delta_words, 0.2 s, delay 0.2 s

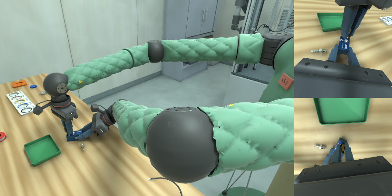R -322 501 604, 0 100 0, -79 0 61, 13. L -277 529 609, -85 50 -17, -20 0 98, 30. Camera 1368, 0 50 87, 100 -1 0

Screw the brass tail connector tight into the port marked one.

R right 1 away 1 cw 51 close 13 L left 1 near 1 tipaway 0 close 10
